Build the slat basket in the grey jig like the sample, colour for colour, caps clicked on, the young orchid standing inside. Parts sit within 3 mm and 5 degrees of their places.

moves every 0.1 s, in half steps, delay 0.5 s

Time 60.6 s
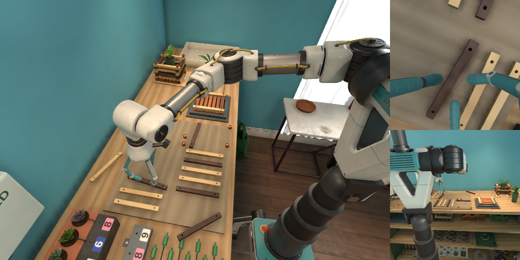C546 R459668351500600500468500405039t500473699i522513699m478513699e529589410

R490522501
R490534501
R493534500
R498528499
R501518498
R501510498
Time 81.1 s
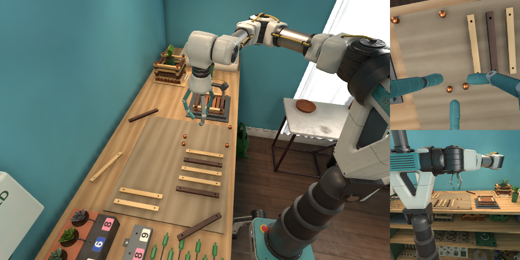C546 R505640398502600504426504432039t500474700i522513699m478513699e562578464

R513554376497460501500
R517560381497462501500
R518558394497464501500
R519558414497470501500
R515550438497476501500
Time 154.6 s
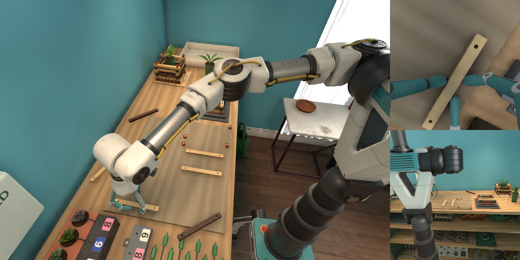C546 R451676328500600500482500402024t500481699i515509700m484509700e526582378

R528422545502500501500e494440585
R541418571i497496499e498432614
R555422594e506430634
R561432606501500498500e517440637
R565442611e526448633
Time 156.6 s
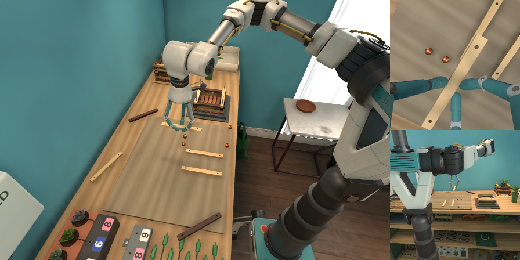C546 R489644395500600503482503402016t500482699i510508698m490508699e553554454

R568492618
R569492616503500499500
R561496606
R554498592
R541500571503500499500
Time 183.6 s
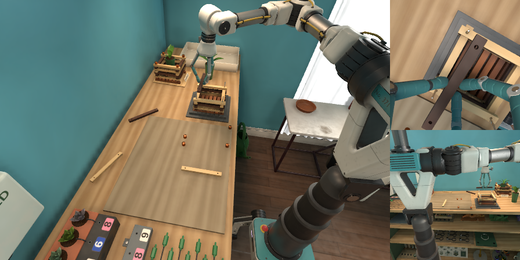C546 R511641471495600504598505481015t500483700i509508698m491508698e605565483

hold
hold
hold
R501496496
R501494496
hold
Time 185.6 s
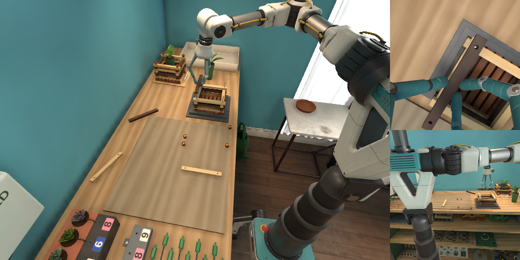C546 R507646474493600503598508483015t500483700i509508698m491508698e604566483

hold
hold
R502506497
R502516497
R502526497
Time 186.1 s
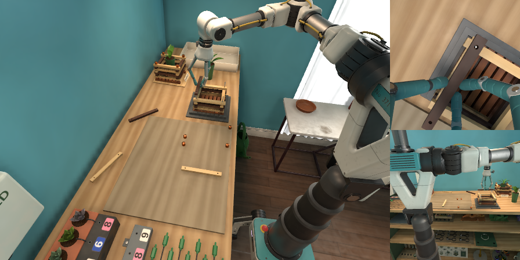C546 R507648474493600503598508483015t500483700i509508698m491508699e604565483

R501530498
R501528498
R501522498
hold
hold
hold
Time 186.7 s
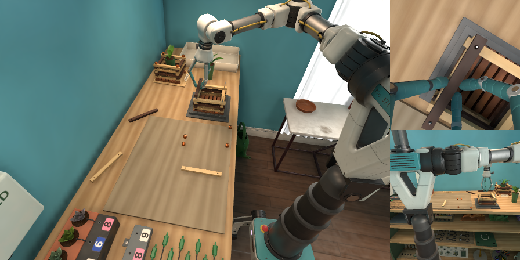C546 R507652474493600503598508483015t500483700i509508698m491508699e604566483

hold
R502498497t500505498i499497499m501497499
R502500497t500500499i504500500m496500500
Rt500493500i511504501m489504501
R502496497t500492500i512505501m488505501
R501484498t500493500i510504501m490504501
R498468496500502500500t500497500i504502500m496502500
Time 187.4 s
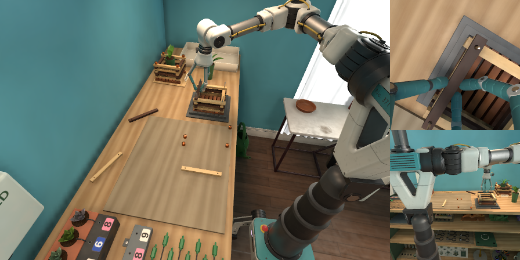C546 R507656474493600503598508483015t500483700i509508698m491508699e603567483

R484450492500506500500
R463440483498512499500
R428446471498522499500
R399460461497532501500
R377482454497538501500e375470452
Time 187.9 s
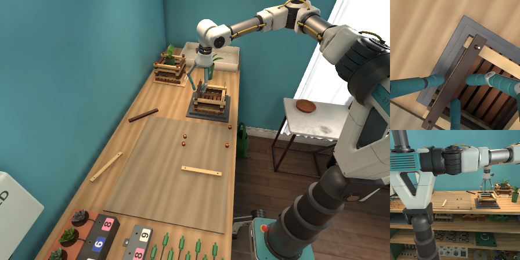C546 R507656474493600503598508483035t500476699i520512699m480512699e603567483

R369498451497540501500
R369514451497540501500
R371524452497540501500
R373536453496540502500
R375544452498540503500
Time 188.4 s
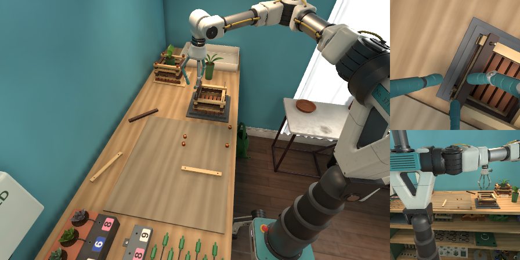C546 R497646471493600502596507472039t500474699i522513699m478513699e593563480

R381554454498540503500e379538393
R388562456498540503500
R404564464498536503500
R424564470499532502500
R452554482501524503500
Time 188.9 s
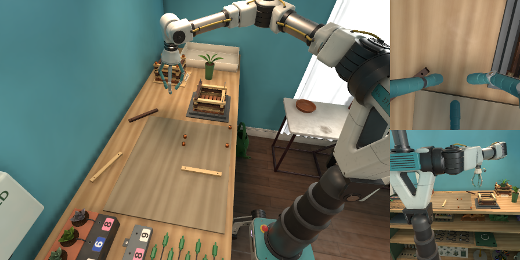C546 R469649462494600501584505445039t500474699i522513699m478513699e565561466

R475542488501518503500
R490528493
R498518496501506503500
hold
hold
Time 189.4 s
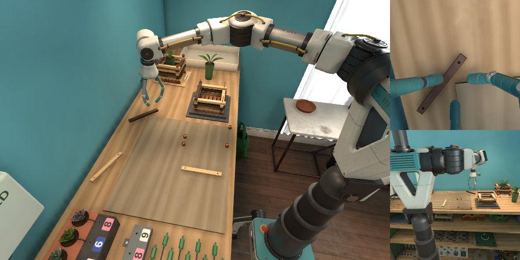C546 R448661454494600501567504426039t500474699i522513699m478513699e541571442

hold
hold
R505496496
hold
R505494496e493506488
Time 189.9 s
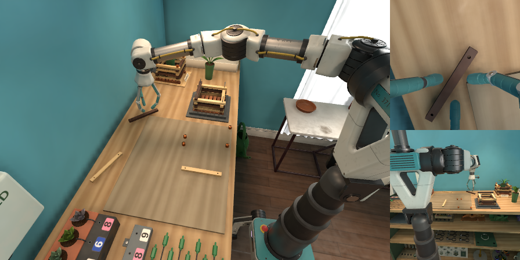C546 R442670452493600501559505419039t500474699i522513699m478513699e536578433

R505492496500502500500e498508496
Re499510504
Re502516511
Re503520514
Re503524514
Re503524514
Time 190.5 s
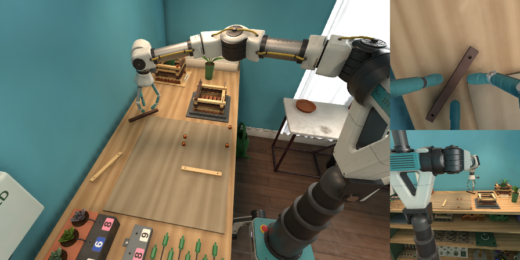C546 R441670452493600501559505419039t500474699i522513699m478513699e536578432

R505496496e501522510
R505498496e502522508
Re498520503
R504498498
hold
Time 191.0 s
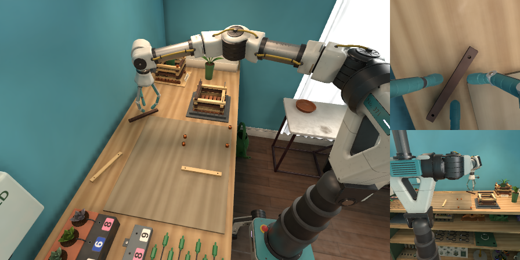C546 R441669452493600501558505419039t500474699i522513699m478513699e537580436

hold
R505498496
hold
hold
hold
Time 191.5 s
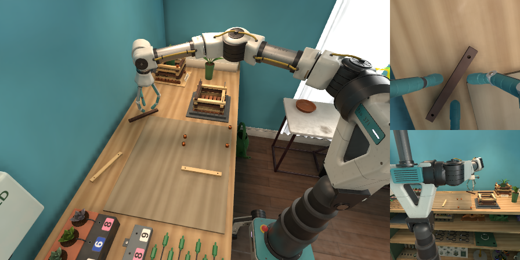C546 R441669452493600501558505419039t500474699i522513699m478513699e538583440

hold
R507502497
R507504497
R507508497
hold
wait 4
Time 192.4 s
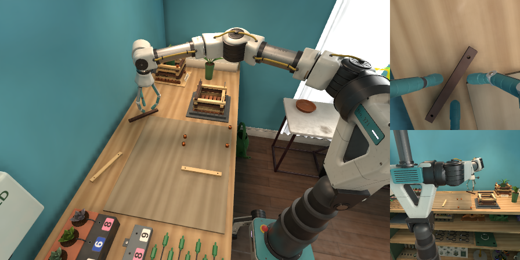C546 R442670452493600501558505419039t500474699i522513699m478513699e538583440

hold
R506496499
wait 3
R505496496
hold
hold
R498508489
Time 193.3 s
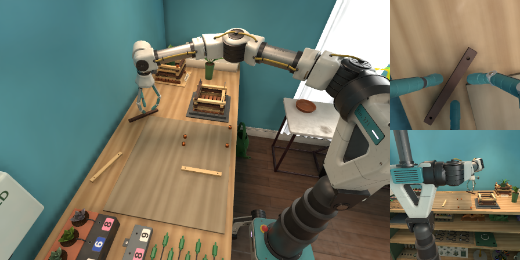C546 R442671452493600501558505419039t500474699i522513699m478513699e539584441

R491520482
R489532481
R491532484
R500526493
R503516495
R505508496
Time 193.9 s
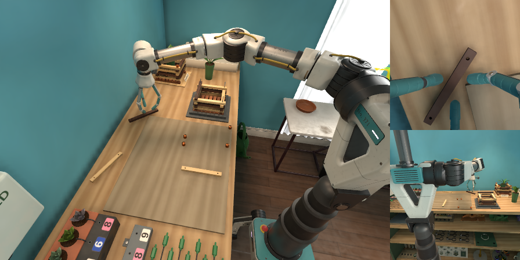C546 R442671452493600501558505419039t500474699i522513699m478513699e539584441

hold
hold
hold
R504498498t500503500i498499500m502499500
R504500498t500508500i493496500m507496500
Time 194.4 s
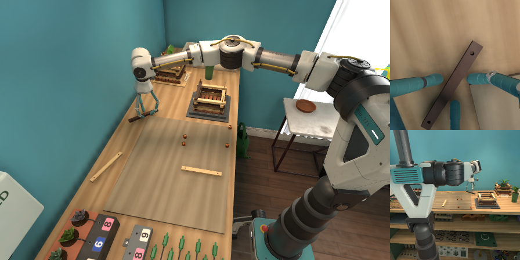C546 R440678450493600501558505419039t500474699i522513699m478513699e536588436

Rt500512500i490494500m510494500
Rt500506500i495497500m505497500
R507486497t500504499i495497499m505497499
R507476497t500505498i495496498m505496498
R513454499502498501500t500507498i494495498m506495498
R522436500502496501500e515462532
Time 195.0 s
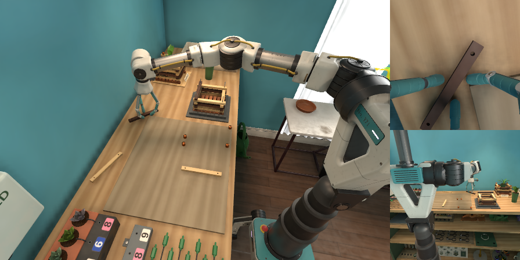C546 R440678450493600501558505419037t500476699i521513699m479513699e535589435

R544416506500488500500i495496498m505496498e543442562
R567406511500482500500
R591408518500476500500
R604416521500474500500
R613428523500474500500
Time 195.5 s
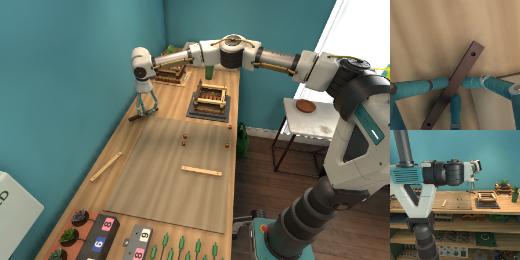C546 R440676450493600501558505419019t500483699i513509699m487509699e536587437

R617436523498474499500e606470586
R621444524499476497500
R623448525499474497500
R625454526499474497500
R625458526500474500500
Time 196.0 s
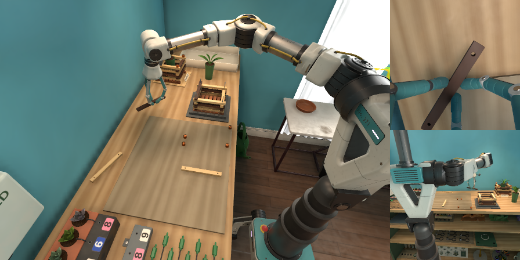C546 R453659453492600501568506427017t500483699i511509698m489509698e551574456

R628462525500476500500
R628466525501476498500e619520546
R628468525499474497500e614526538
R629472526499474497500e619530531
R629476526499474497500
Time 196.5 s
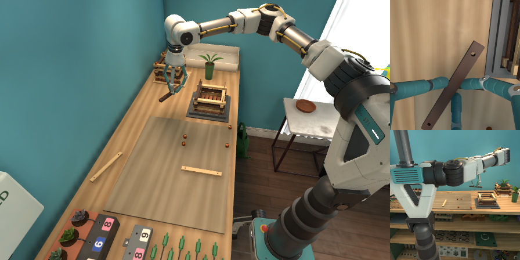C546 R478647458492600500581506441017t500483699i511509698m489509698e575570473

R631480528501474498500
R629486526501474498500
R626490527501476498500
R616496525498478499500
R601502522498480499500
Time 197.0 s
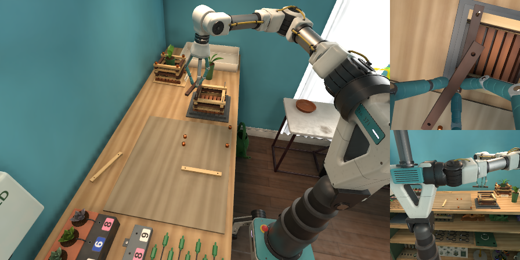C546 R505640464492600499590507457017t500483699i511509698m489509698e601575482

R579510515499484497500
R558516510501488498500
R535516505501492498500
R521516502e521522495
Re511514498
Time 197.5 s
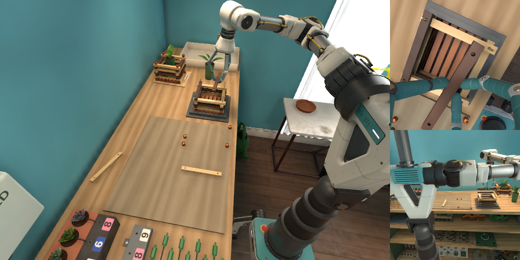C546 R532638470492600498596507474017t500483699i511509698m489509698e626586485

hold
hold
hold
hold
hold
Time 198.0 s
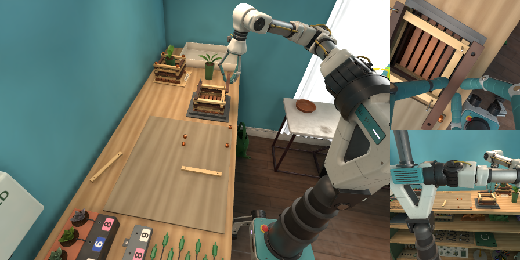C546 R544641473493600497598506482017t500483699i511509698m489509698e637592483

R499498497
hold
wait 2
R501496498
hold
hold
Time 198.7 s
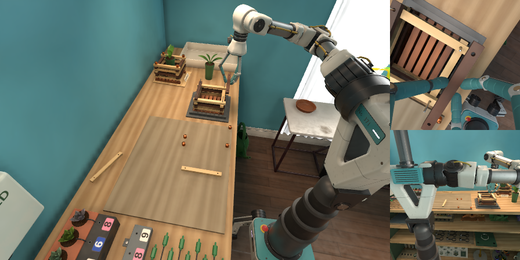C546 R544642473493600497598506482017t500483699i511509698m489509698e637593483

R487506491496500502500
R475514488495500504500
R476518489495500504500
R488518492
R499514494
R502512497
R501508498
R501508498
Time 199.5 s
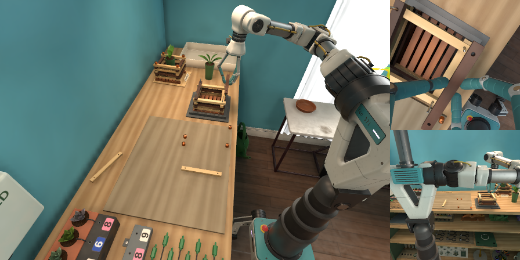C546 R542643472492600495598507482017t500483699i511509698m489509698e636592483

R502508497
R502506497
R502504497
hold
hold
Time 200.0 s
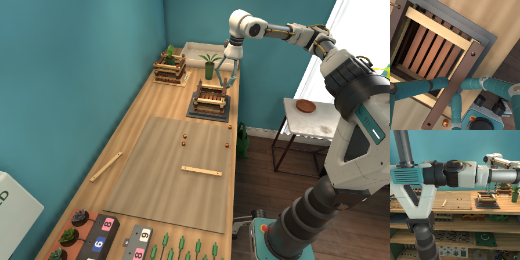C546 R540647471492599494598507482017t500483699i511509698m489509698e636592483

hold
R502506497
R502516497
R502526497
R503530499
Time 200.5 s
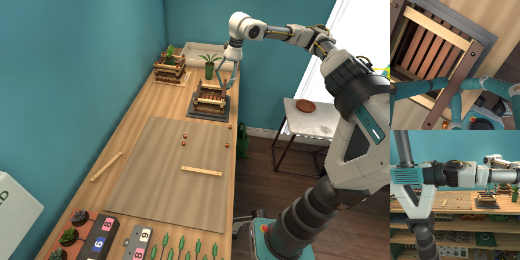C546 R540648471491599494598507482017t500483699i511509698m489509698e636592483

R501526498
R503520499
R501510498
hold
hold
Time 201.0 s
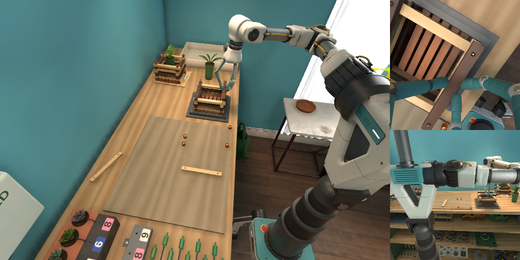C546 R540652471492599494598507482017t500483699i511509698m489509698e637593483

R502498497
hold
hold
hold
R501498498
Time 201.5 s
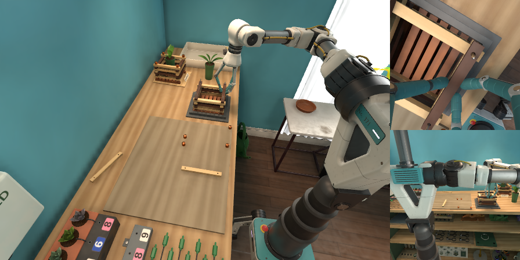C546 R540655471491599494598507482017t500483699i511509698m489509698e637593483

R501500498t500502499i501498500m499498500
Rt500496500i507502501m493502501
R502496497t500491500i511504501m489504501
R502484497t500491500i511504501m489504501
R502470494t500495500
R500450486500506500500i502501500m498501500
R495436472500514500500
R487430443501526498500
R480436415501536498500
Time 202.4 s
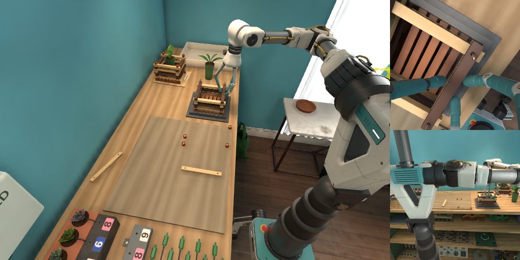C546 R540656471492599494598507482032t500477699i519511699m481511699e637593483

R474450391502542497500
R472466380502546497500
R472480377499546497500
R470492376499546497500
R470498376499546497500e413452493
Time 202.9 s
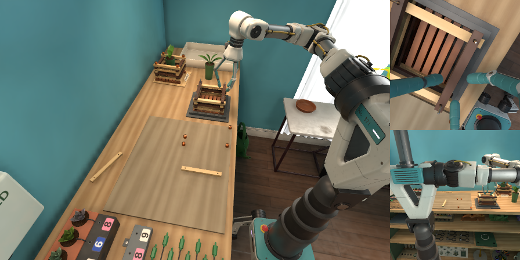C546 R539647468491599495597507476039t500474699i523513699m477513699e635591484

R471504375499548497500e404448489
R470508376499548497500e401444482
R470514376499548497500e396448476
R472518377498546499500e394452468
R472522377498546499500
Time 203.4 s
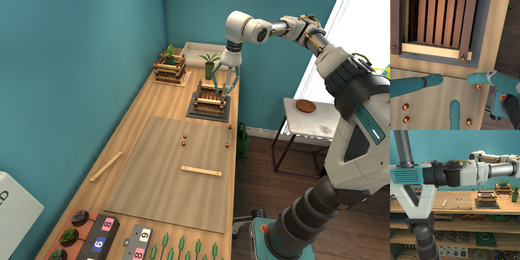C546 R532640442492600499582506444039t500474699i523513699m477513699e619583485

R472524377497546498500
R470526379497548498500
R469530381497548498500e391474439
R471534382497548498500e394478431
R473538383498546499500
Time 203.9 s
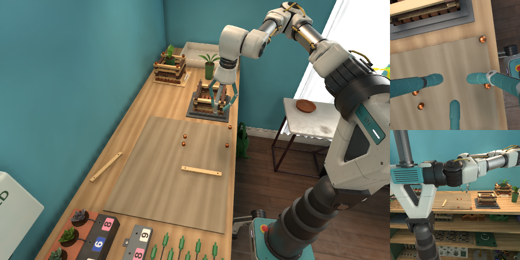C546 R525643416495600502559505419039t500474699i523513699m477513699e596570480

R473542386498546499500
R474548388497546498500
R476554392497546498500
R479556406496542499500e429522430
R482554423497536501500e444522443
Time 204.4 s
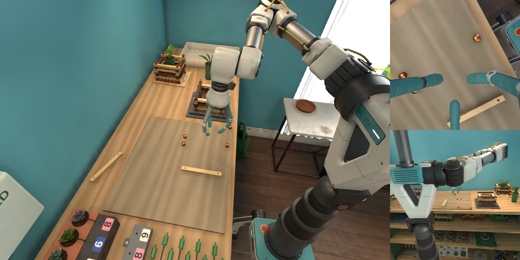C546 R518649392497600502528503404039t500474699i523513699m477513699e570563468

R488548446497528501500e462524460
R493542464497522501500e475526476
R497534479497514501500e486524488
R499522490499508502500e493518496
R503512495500504500500e499508502
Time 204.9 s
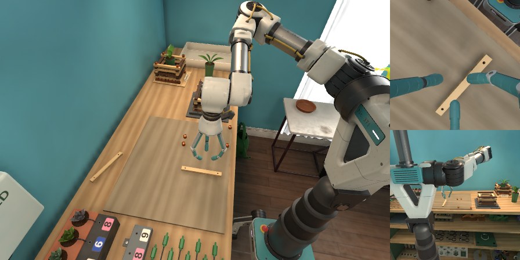C546 R512660370500600501496501400039t500474699i523513699m477513699e549564451

R502504497
hold
hold
R501498498
hold
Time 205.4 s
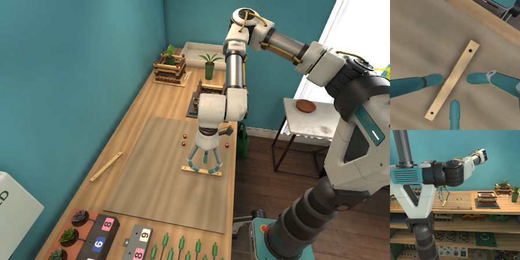C546 R511668363500600500483500401039t500474699i523513699m477513699e543568444

R498504499
R490514501
R486526500
R488532499
R494530498
R498522499
R500512500
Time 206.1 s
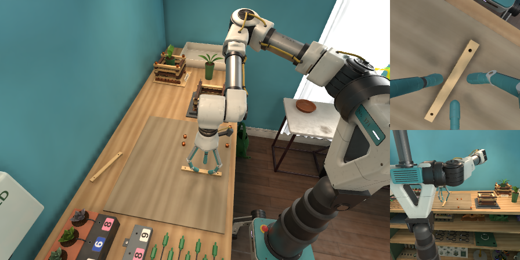C546 R510669363500600500482500402039t500474699i523513699m477513699e543569444

R501506498
hold
hold
hold
R502500497t500502500i498499500m502499500
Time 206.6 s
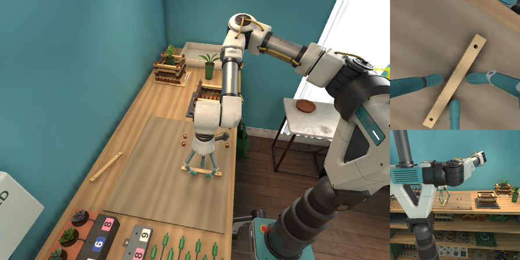C546 R508675364500600500482500402039t500474699i523513699m477513699e542572443

Rt500508500i493496500m507496500
R501502498t500511500i490495500m510494500
R501498498t500507500i494497500m505497500
R503490499t500504499i495497498m506497498
R503476499t500504498i495496498m505496497
R502454504t500506498i494495498m507495498
R504434512i495496499m505496499
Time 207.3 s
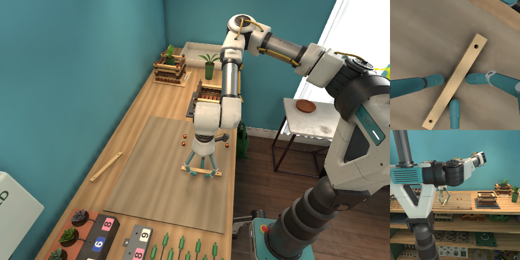C546 R508676364500600500482500402034t500477699i520511699m480511699e541573443

R507416536e539454538
R512408561503498499500e555450554
R513408588e573456571
R515418604e583470577
R517432615504500498500e587482578
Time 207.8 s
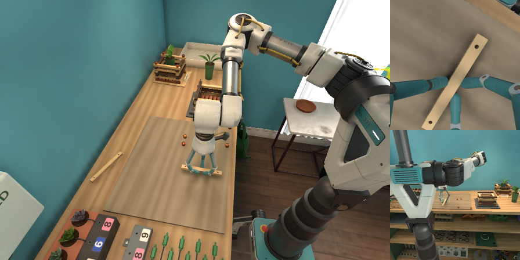C546 R508674364500600500482500402018t500483699i512508698m488508698e542572444

R518442620e593492577
R520450622i498496499m502495499e595502573
R519456623504500498500e597508570
R519462626i497497499m503496499
R518468628506500499500
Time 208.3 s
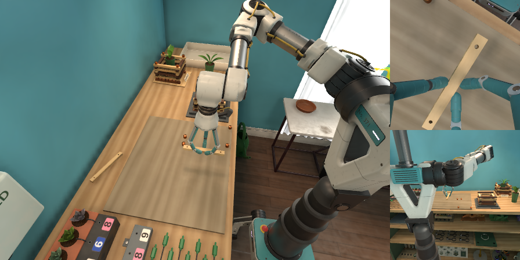C546 R510656378500600501483501401017t500483699i511508698m489508698e554563455

R517472629
R518474630
R518478630506500499500e589530540
R520482629e586528534
R519488616
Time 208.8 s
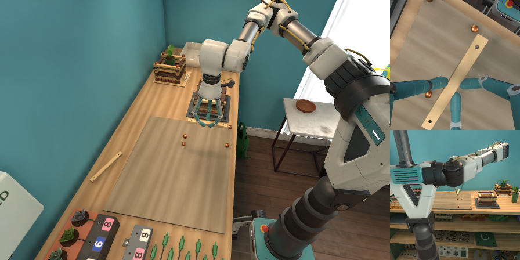C546 R514646401501600502483502401017t500483699i511508698m489508699e574563470

R515494599
R513498578
R508500560503500499500i499496499
R508504539
R506506523
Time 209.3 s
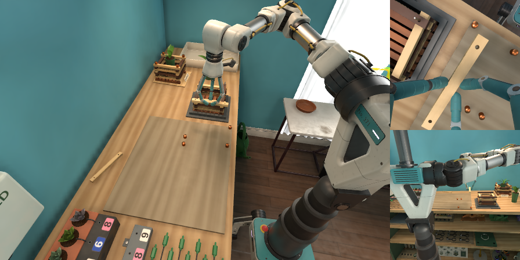C546 R518641432501600505483505402016t500483699i510508698m489508699e593569480

R503504509503500499500
hold
R501498498
hold
hold
